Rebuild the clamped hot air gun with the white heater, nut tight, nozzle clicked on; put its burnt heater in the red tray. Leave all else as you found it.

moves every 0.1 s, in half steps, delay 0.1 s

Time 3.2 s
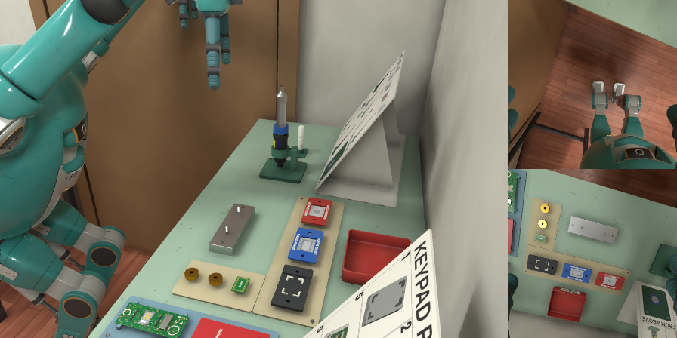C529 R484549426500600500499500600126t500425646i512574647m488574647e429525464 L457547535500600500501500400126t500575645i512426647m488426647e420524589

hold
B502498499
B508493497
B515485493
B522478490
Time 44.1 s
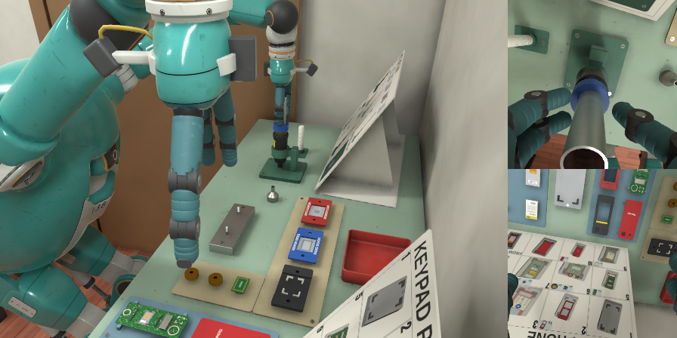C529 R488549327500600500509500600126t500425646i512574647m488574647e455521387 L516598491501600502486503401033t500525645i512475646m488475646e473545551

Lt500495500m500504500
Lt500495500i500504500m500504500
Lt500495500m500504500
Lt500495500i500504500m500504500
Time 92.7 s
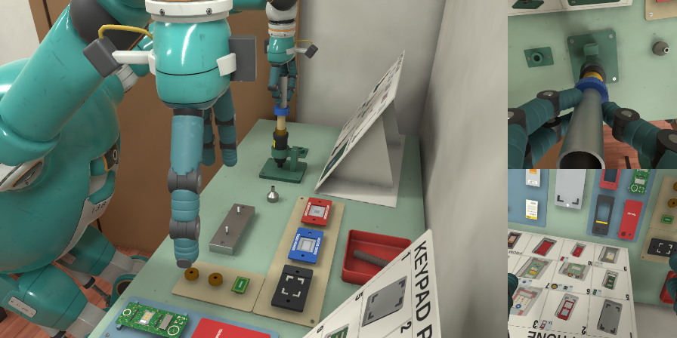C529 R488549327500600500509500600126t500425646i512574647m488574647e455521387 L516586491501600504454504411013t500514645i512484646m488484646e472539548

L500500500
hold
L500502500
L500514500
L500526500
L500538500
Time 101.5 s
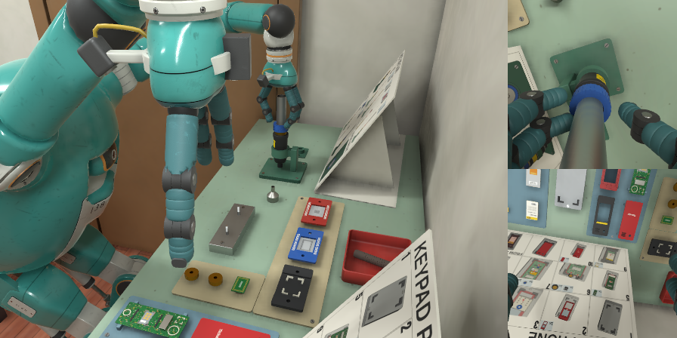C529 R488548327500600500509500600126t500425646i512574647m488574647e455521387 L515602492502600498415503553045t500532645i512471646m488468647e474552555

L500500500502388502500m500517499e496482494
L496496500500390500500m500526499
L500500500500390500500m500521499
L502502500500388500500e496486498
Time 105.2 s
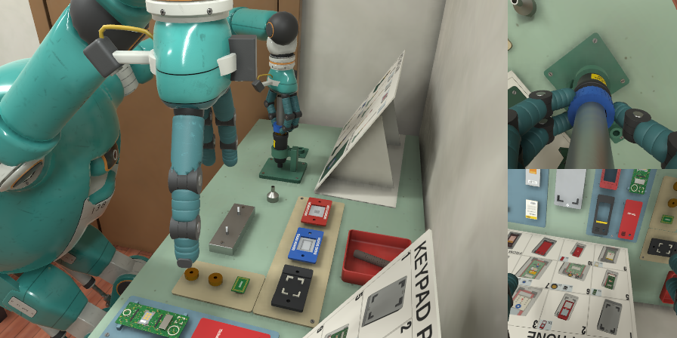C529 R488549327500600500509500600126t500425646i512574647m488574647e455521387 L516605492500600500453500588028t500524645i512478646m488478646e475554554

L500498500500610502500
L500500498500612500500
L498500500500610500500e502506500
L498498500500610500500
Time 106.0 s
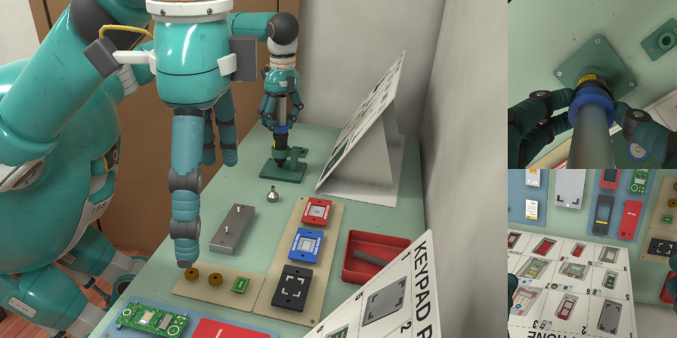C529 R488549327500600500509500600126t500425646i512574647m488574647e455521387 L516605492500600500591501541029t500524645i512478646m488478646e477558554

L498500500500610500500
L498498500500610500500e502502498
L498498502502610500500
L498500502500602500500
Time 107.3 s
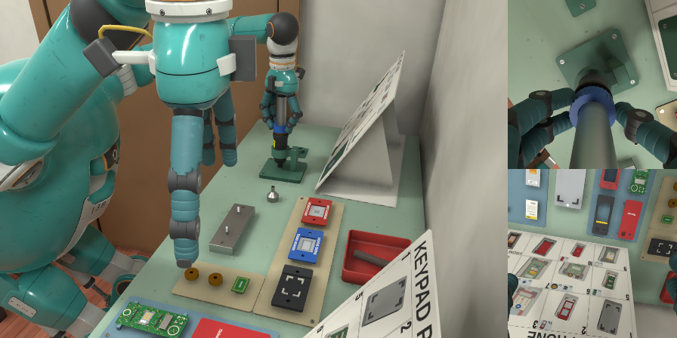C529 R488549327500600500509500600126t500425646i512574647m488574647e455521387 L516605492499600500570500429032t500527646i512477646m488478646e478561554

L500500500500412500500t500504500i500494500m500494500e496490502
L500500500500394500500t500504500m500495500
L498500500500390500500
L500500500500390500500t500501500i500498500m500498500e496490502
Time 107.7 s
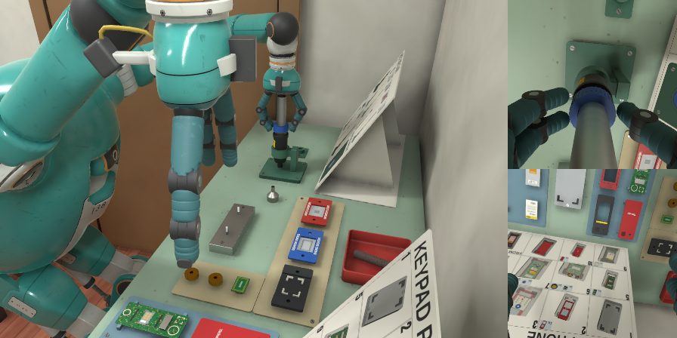C529 R488549327500600500509500600126t500425646i512574647m488574647e455521387 L516605492500600500599500483042t500531646i512472646m488472646e477560554

L500500500500390500500
L500500500500388500500
L500500500500390500500e498488498
L500500500500390500500
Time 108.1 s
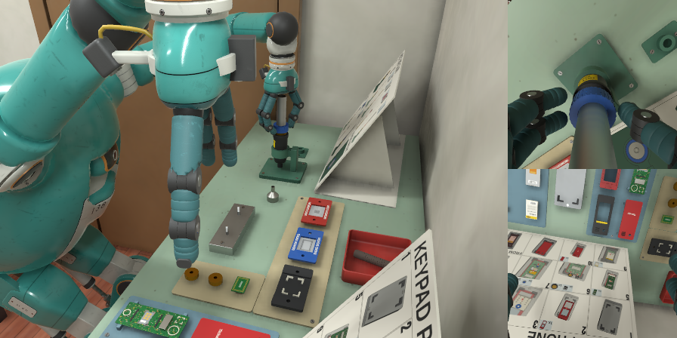C529 R488549327500600500509500600126t500425646i512574647m488574647e455521387 L516605492500600500579500561043t500531646i512470646m488471646e477558554

L500500500500390500500
L500500500500390500500e496488500
L500500500500388500500
L500500500500388500500
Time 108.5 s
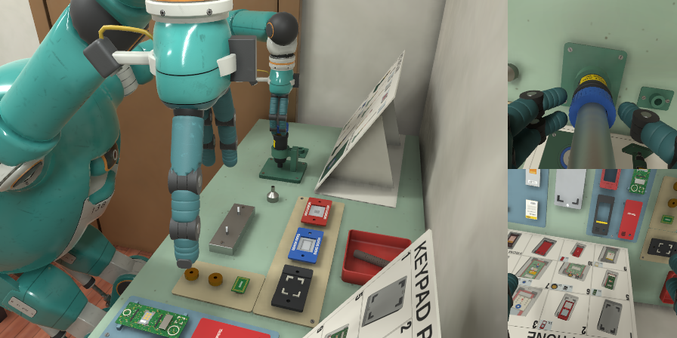C529 R488549327500600500509500600126t500425646i512574647m488574647e455521387 L516605492500600500510500599044t500531646i512470646m488471646e476556554

L500500500500390500500e496488500
L500500500500390500500
L500498500500390500500
L500500500500388500500e496490500
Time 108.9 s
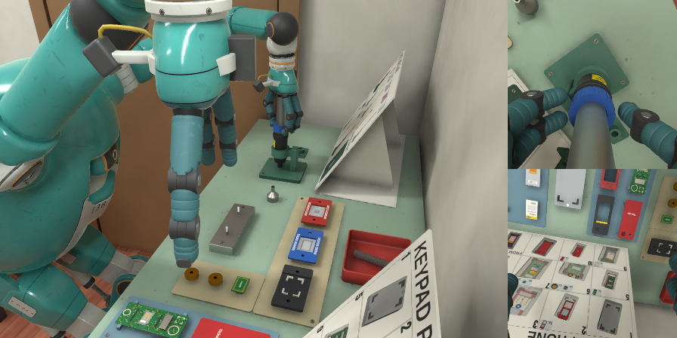C529 R488549327500600500509500600126t500425646i512574647m488574647e455521387 L516605492500600500434500575044t500531646i512470646m488471646e475554554

L500500500500388500500
L500500500500390500500e496486498
L500500500500390500500
L500500500500390500500
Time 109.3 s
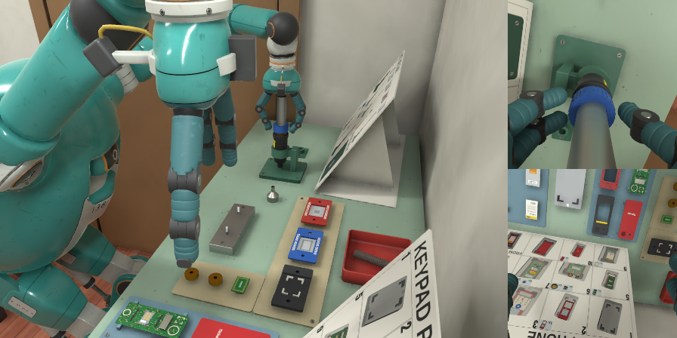C529 R488549327500600500509500600126t500425646i512574647m488574647e455521387 L516605492499600500400499503044t500531646i512470646m488471646e475551554

L500500500500390500500e496488498
L500500500500390500500
L500500500500390498500
L500500500500390498500e494484498
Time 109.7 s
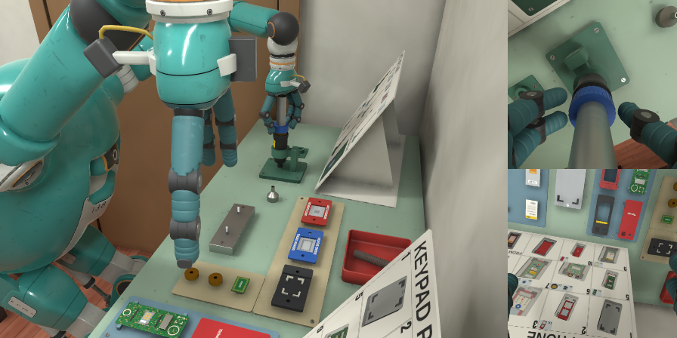C529 R488549327500600500509500600126t500425646i512574647m488574647e455521387 L516605492499600500429499429044t500531646i512470646m488471646e474549553

L500500500500388500500
L500498500500390500500
L500500500500396500500
L500500500500434500500
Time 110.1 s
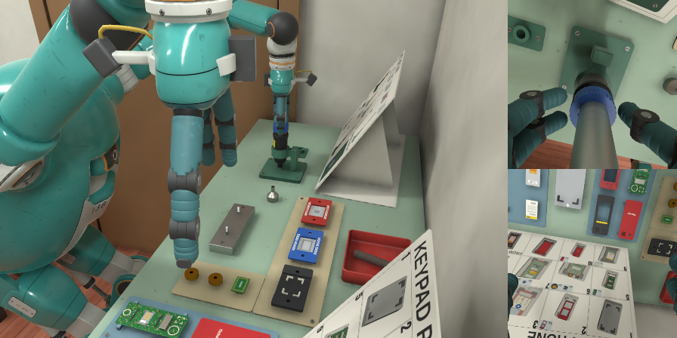C529 R488549327500600500509500600126t500425646i512574647m488574647e455521387 L516605492500600500503500400044t500531646i512470646m488471646e473546553

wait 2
L500500500500500500500
hold
Lt500495500i500504500m500503500
L500500500500502500500t500488500i500512500m500511500
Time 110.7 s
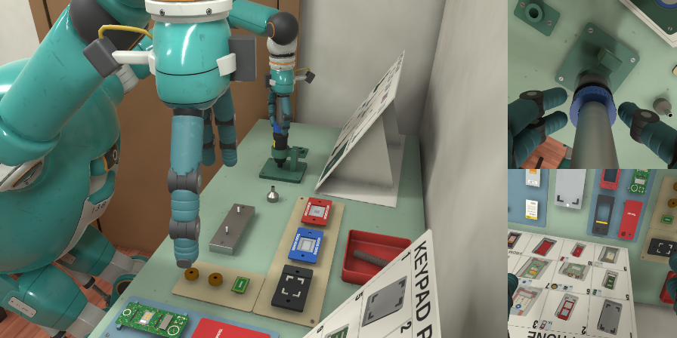C529 R488549327500600500509500600126t500425646i512574647m488574647e455521387 L516605492500600500522500403043t500531646i512470646m488471646e473546553

L500498500t500488500
Lt500499499i500500501m500500501
Lt500496498i500500499m500499500
Lt500489495i500505497m500504498
L500500500500508500500t500483494i500510496m500509496e498494498
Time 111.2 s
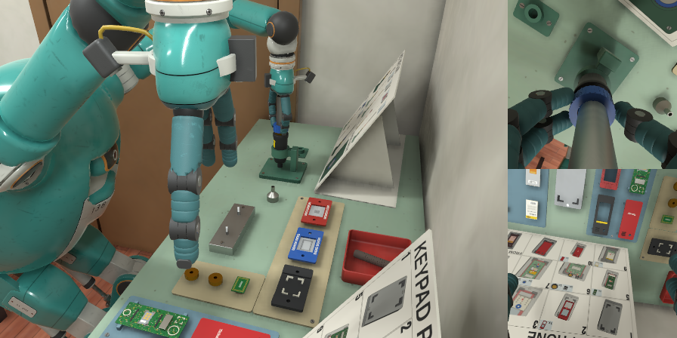C529 R488549327500600500509500600126t500425646i512574647m488574647e455521387 L516604492500600500521500402033t500526646i512476647m488476647e473546553

L500498500500546500500e500500500
L500498502500586500500t500483494i500511497m500510497
L500498502500606500500e502510504
L500496502500610500500
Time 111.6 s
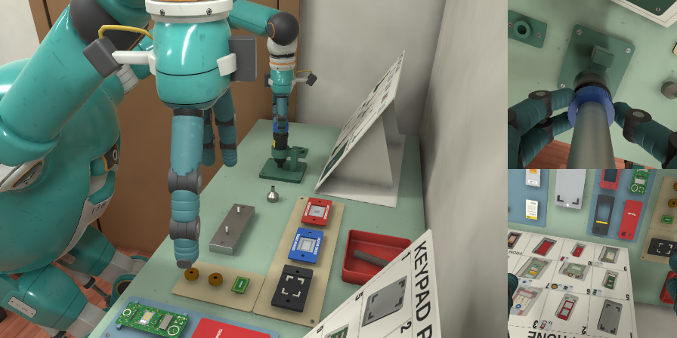C529 R488549327500600500509500600126t500425646i512574647m488574647e455521387 L516605492499600500479500402029t500524645i512478646m488478645e473547553

L500496502500610500500m500509498
L500498502500610500500e504510502
L500498500500610500500
L500498500500610500500
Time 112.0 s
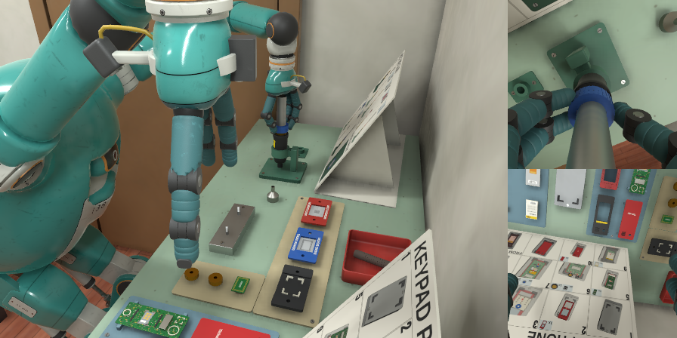C529 R488549327500600500509500600126t500425646i512574647m488574647e455521387 L516605492500600500420500440029t500524645i512478646m488478646e474549553

L502498500500610502500t500486496i500509498m500507498e502508502
L502498500500610502500t500489497i500507499m500506499
L500498500500610500500t500488496i500508498m500506498
L500498500500610500500t500486495i500509497m500507498e502510502
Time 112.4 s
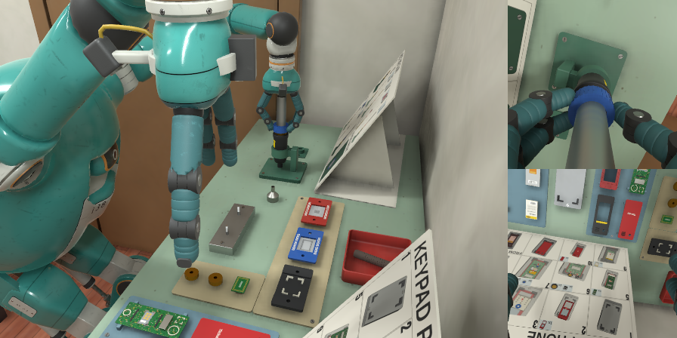C529 R488549327500600500509500600126t500425646i512574647m488574647e455521387 L516605492500600501401500517029t500524645i512478646m488478646e475551554

L500498498500610502500t500487496i500508498
L500498498500610502500t500488497m500506499
L500498498500610502500m500506498e504508498
L500498498500610500500t500486496m500507498
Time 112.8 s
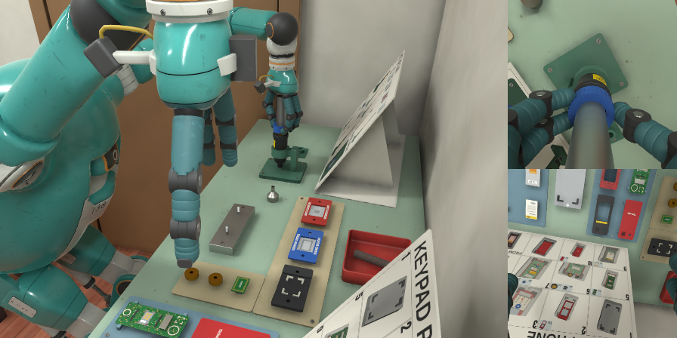C529 R488549327500600500509500600126t500425646i512574647m488574647e455521387 L516605492500600500444500583029t500524645i512478646m488478646e476554554

L500498498500610500500t500487496
L498500498500612500500t500486495i500509497m500508498e502506500
L498498498502612500500t500484494i500511496m500509497
L498498498502610500500t500483494
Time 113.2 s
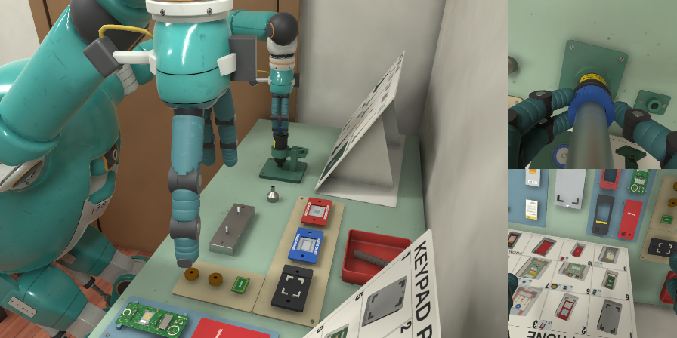C529 R489549327500600500509500600126t500425646i512574647m488574647e455521387 L516605492500600500523500597029t500524646i512478646m488478646e476556554

L498498498502610502500
L498498500500610502500i500511497e502506500
L498498500500612500500
L498498500500610500500
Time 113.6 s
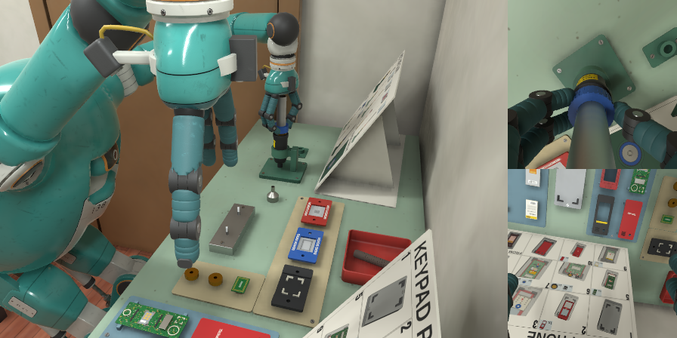C529 R489549327500600500509500600126t500425646i512574647m488574647e455521387 L516605492499600500586500550029t500524646i512478646m488478646e477558554

L498498500500610500500e504506496
L498498500500610500500
L498498500500610500500
L498498502500604500500e502502498
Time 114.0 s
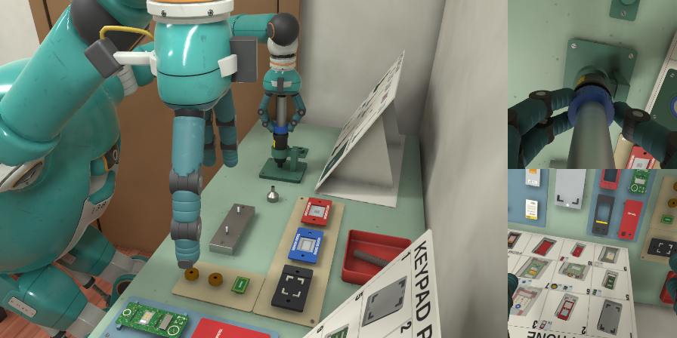C529 R489549327500600500509500600126t500425646i512574647m488574647e455521387 L516605492499600500596500472029t500524646i512478646m488478646e477560554

L498498502500564500500
L498498502500524498500
hold
hold
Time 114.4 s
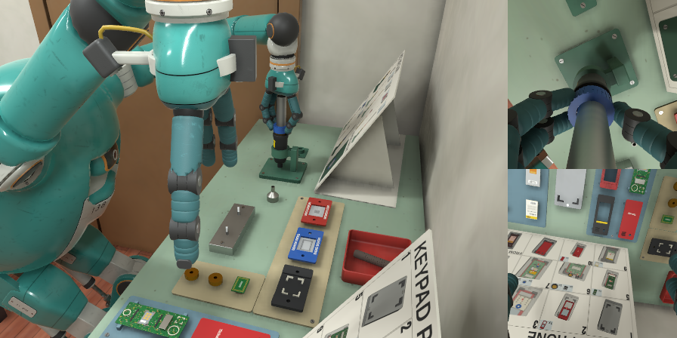C529 R488549327500600500509500600126t500425646i512574647m488574647e455521387 L516605492500600500571500429029t500524646i512478646m488478646e478561554

Lt500487496i500508498m500507499
L498498502500500500500t500496499i500503500m500502500
Lt500501500i500499500m500499500
L498498502500492500500t500502500i500498500m500498500
L500500502500454500500t500503500i500497500m500496500
L500500500500414500500t500503500i500495500m500495500
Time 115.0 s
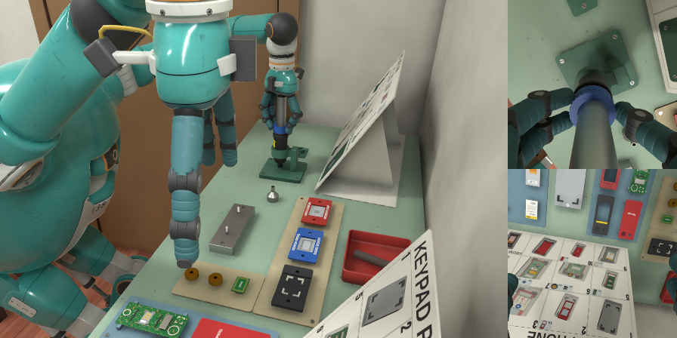C529 R488549327500600500509500600126t500425646i512574647m488574647e455521387 L516605492500600500574500433033t500527646i512476646m488477646e477561554

L500500500500394500500t500505499i500495500m500495500
L500500500500390500500t500503499i500496500m500496500e498488498
L500500500500390500500
L500500500500390500500
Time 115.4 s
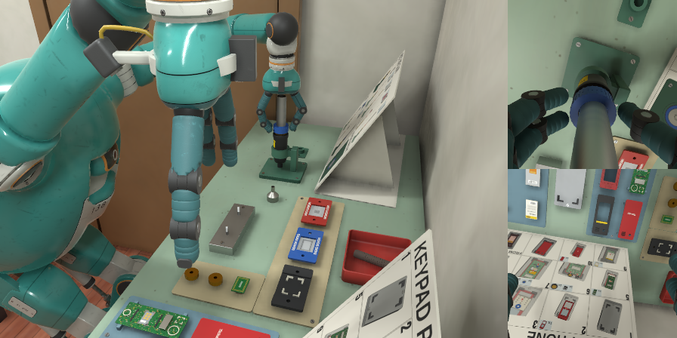C529 R488549327500600500509500600126t500425646i512574647m488574647e455521387 L516605492500600500600500504043t500531645i512471646m488471646e477560554

L500500500500390500500i500499500m500499500e496486500
L500500500500390500500
L500500500500390500500
L500500500500388500500
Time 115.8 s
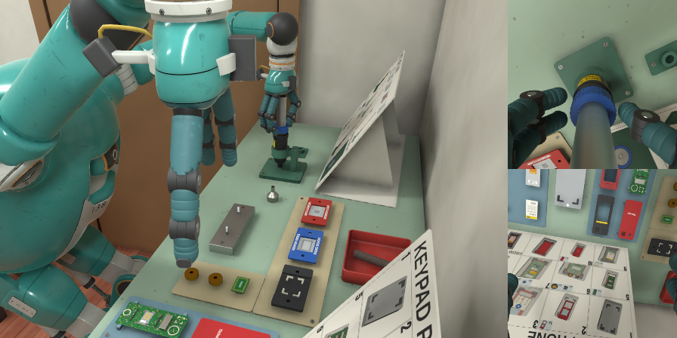C529 R488549327500600500509500600126t500425646i512574647m488574647e455521387 L516605492500600500566500575044t500531645i512470646m488470646e477557554

L500500500500388500500e496488500
L500500500500390498500
L500500500500390498500
L500500500500390500500e496488500
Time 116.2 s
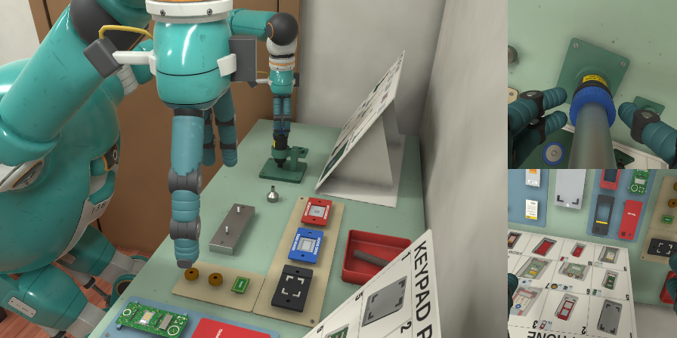C529 R488549327500600500509500600126t500425646i512574647m488574647e455521387 L516605492500600500489500599044t500531645i512470646m488470646e476555554

L500500500500390500500
L500498500500390500500
L500500500500390500500
L500500500500390500500e494486500
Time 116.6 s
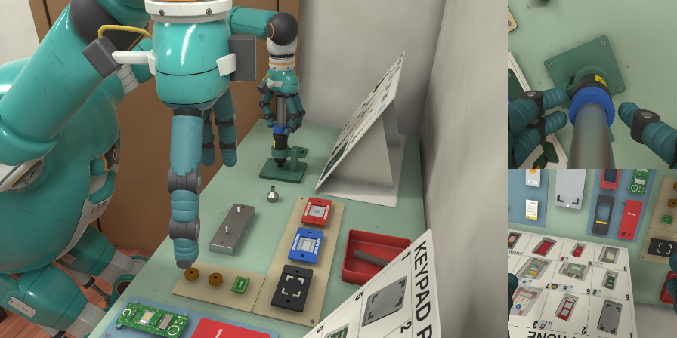C529 R488549327500600500509500600126t500425646i512574647m488574647e455521387 L516605492500600500420499560044t500531645i512470646m488470646e475553554

L500500500500390498500
L500500500500390498500
L500500500500388500500e494488502
L500500500498390500500
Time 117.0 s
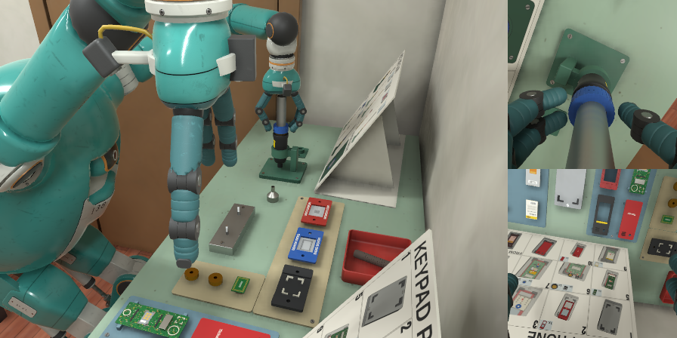C529 R488549327500600500509500600126t500425646i512574647m488574647e455521387 L516605492500600500401500483044t500531645i512470646m488470646e475551553

L500500500500390498500
L500500500500390500500e496488498
L500500500500390500500
L500500500500390500500
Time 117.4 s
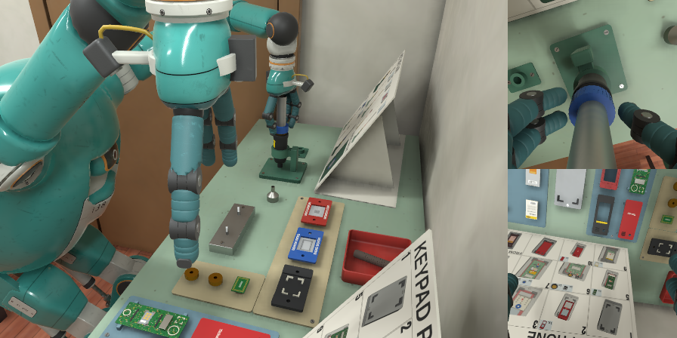C529 R488549327500600500509500600126t500425646i512574647m488574647e455521387 L516605492500600500445500416044t500531645i512470646m488470646e474548553

L500500500500390498500e496486496
L500500500500398498500
L500498500500436500500
L500500500500476500500
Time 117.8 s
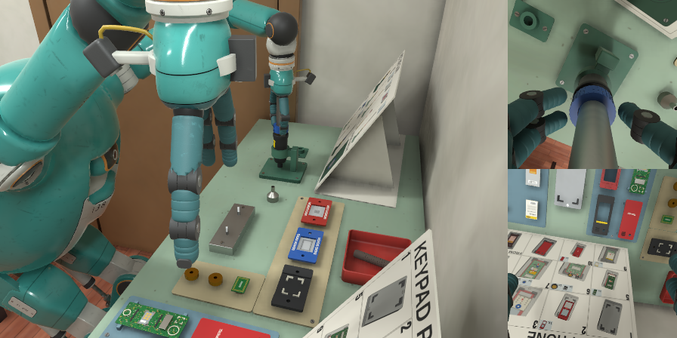C529 R488549327500600500509500600126t500425646i512574647m488574647e455521387 L516605492500600500518500402044t500531645i512470646m488470646e473546553

L500500500500496500500
hold
Lt500496500i500504500m500504500
L500500500500502500500t500489500i500512500m500512500
Lt500488500
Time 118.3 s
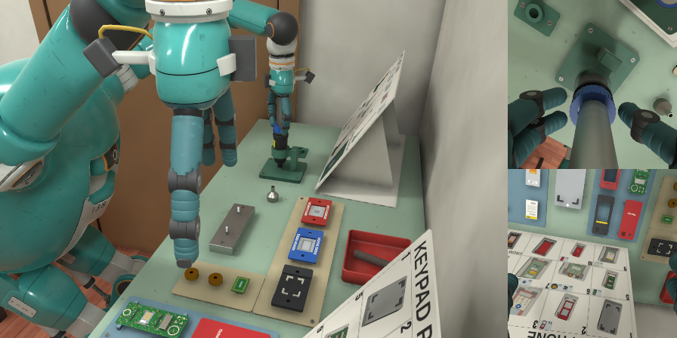C529 R488549327500600500509500600126t500425646i512574647m488574647e455521387 L516605492500600500522500402043t500531645i512471646m488471646e473546553

L500500500500502500500t500498500i500501500m500501500
Lt500497498i500500499m500500499
Lt500490496i500505497m500505497
L500500500500508500500t500485494i500510496m500510496
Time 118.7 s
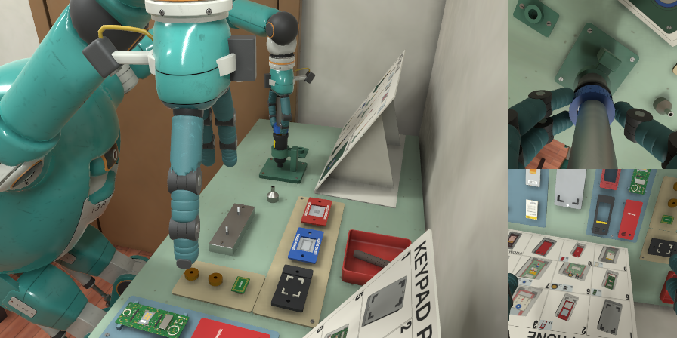C529 R488549327500600500509500600126t500425646i512574647m488574647e455521387 L516605492500600500521500402032t500526646i512476647m488477647e473546553

L500500500500546500500
L500498502500586500500t500484495i500511497m500511497e502506502
L500498502500604500500
L500498502500608500500
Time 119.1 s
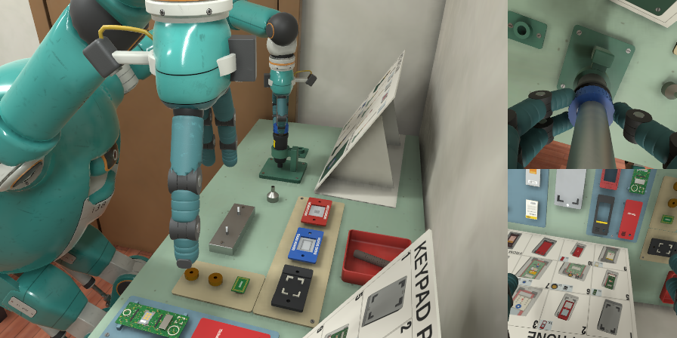C529 R488549327500600500509500600126t500425646i512574647m488574647e455521387 L516605492500600500488500401029t500524645i512478645m488478645e473547553

L500498500500610500500t500485495e504512502
L500498500500610500500
L500500500500610500500e502508502
L500500500500610500500
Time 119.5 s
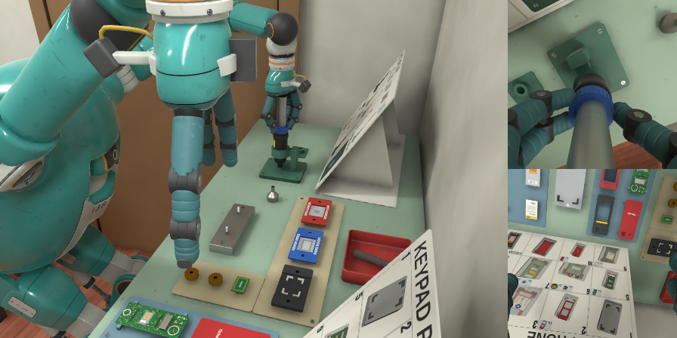C529 R488549327500600500509500600126t500425646i512574647m488574647e455521387 L516605492500600500420500440029t500524645i512478646m488478646e474550554

L500498500500610500500
L500500500500610500500e504506498
L500500500500608500500
L500498500500610500500
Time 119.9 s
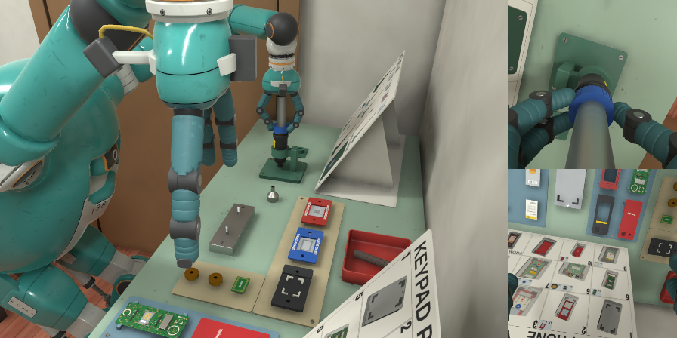C529 R488549327500600500509500600126t500425646i512574647m488574647e455521387 L516605492500600500401500516029t500524645i512478646m488478646e475552554

L500500500502610500500
L500500498502602500500e504508498
L500498498500566500500
hold
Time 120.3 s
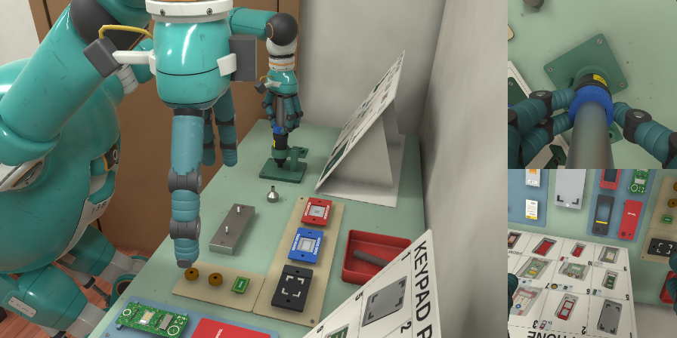C529 R488549327500600500509500600126t500425646i512574647m488574647e455521387 L516605492500600500442500581029t500524645i512478646m488478646e475554554

L500498498500504500500
hold
L500498498500506500500
L500498498500538500500
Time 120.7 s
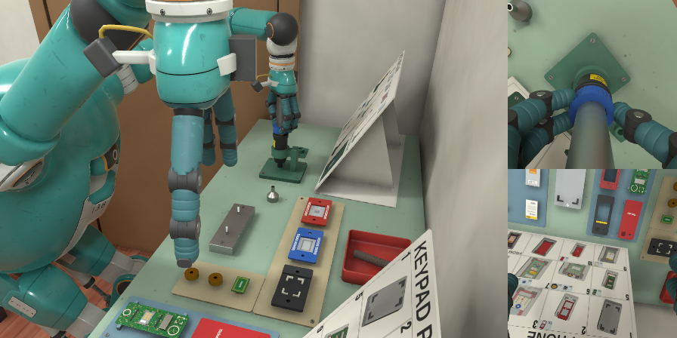C529 R488549327500600500509500600126t500425646i512574647m488574647e455521387 L516605492500600500451500587029t500524645i512478646m488478646e476554554

L500498498500566500500
L500500498500550500500
L500498498500520500500
hold
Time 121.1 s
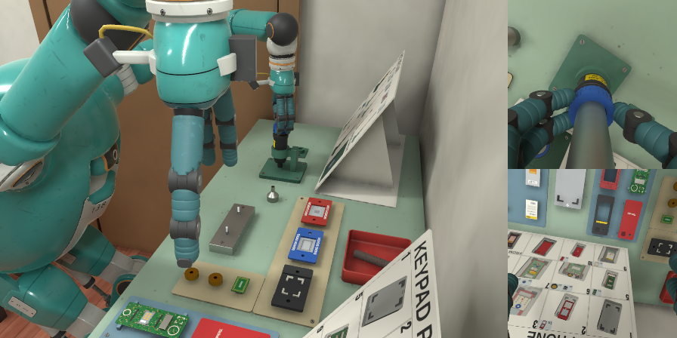C529 R488549327500600500509500600126t500425646i512574647m488574647e455521387 L516605492500600500481500598029t500524645i512478646m488478646e476556554

hold
L498498498500538500500e500496498
L498498498500570500500
L500498498500554500500
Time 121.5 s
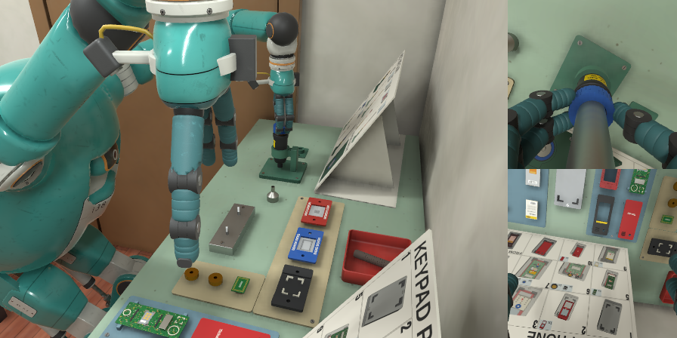C529 R488549327500600500509500600126t500425646i512574647m488574647e455521387 L516605492500600500493500600029t500524645i512478646m488478646e476555554

hold
hold
hold
L498498500500538500500
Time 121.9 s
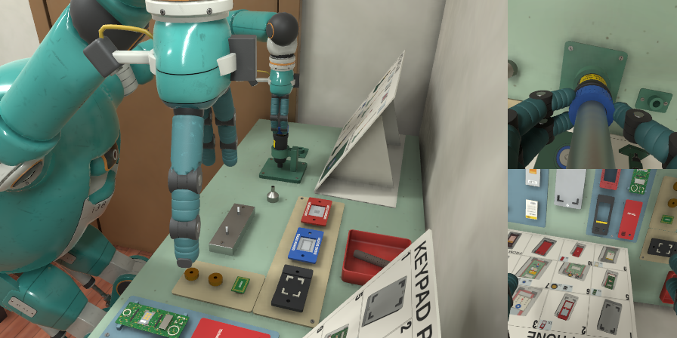C529 R488549327500600500509500600126t500425646i512574647m488574647e455521387 L516605492500600500517500599029t500524645i512478646m488478646e476556554

L498498500500570500500
L498498498500554500500
hold
hold
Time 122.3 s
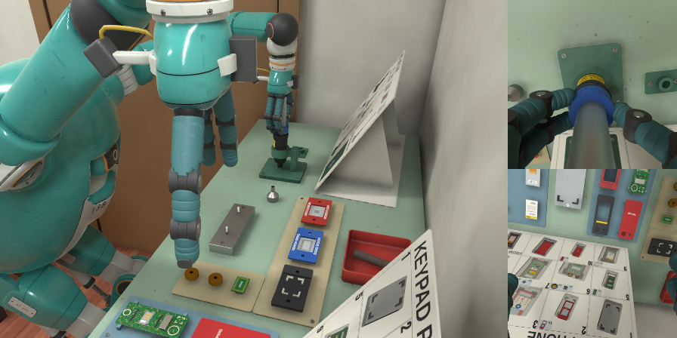C529 R489549327500600500509500600126t500425646i512574647m488574647e455521387 L516605492500600500547500588029t500524645i512478646m488478646e477557554

hold
L498498500500538500500e498498502
L498498500500570500500
L498498498500552500500
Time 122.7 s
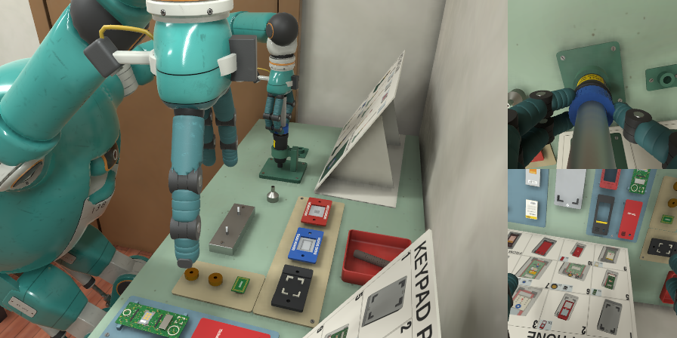C529 R489549327500600500509500600126t500425646i512574647m488574647e455521387 L516605492500600500557500582029t500524645i512478646m488478646e476557554

L498498498500520500500
L498498500
hold
L498498500500506500500
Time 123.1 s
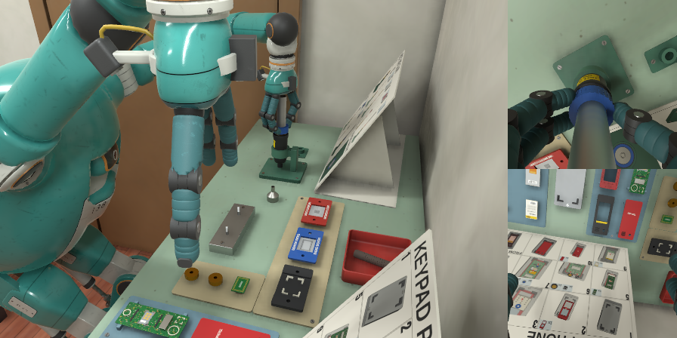C529 R489549327500600500509500600126t500425646i512574647m488574647e455521387 L516605492500600500575500566029t500524645i512478646m488478646e477558554

L498498500500536500500
L498498500500564502500e500500500
L498498500500550502500
L498498500500520500500
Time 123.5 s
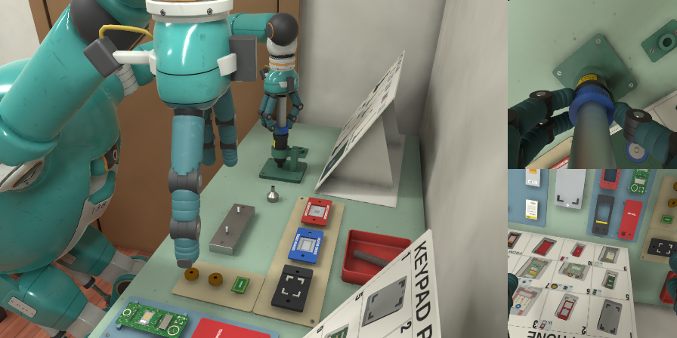C529 R489549327500600500509500600126t500425646i512574647m488574647e455521387 L516605492500600500589500546029t500524645i512478646m488478646e477558554

hold
hold
L498498500502538500500
L498498500502570500500
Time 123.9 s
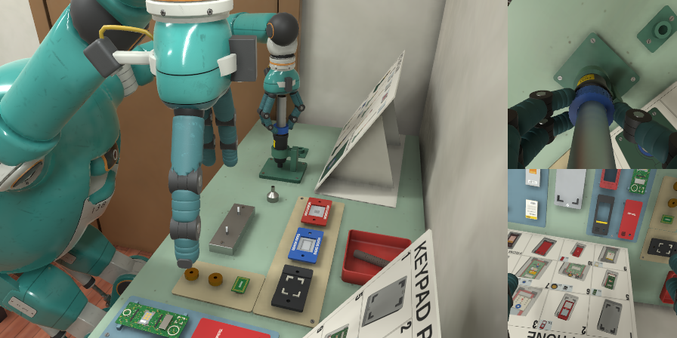C529 R489549327500600500509500600126t500425646i512574647m488574647e455521387 L516605492500600499593500538029t500524645i512478646m488478646e477558554

L498498500500552500500
L498498500500520500500
hold
hold
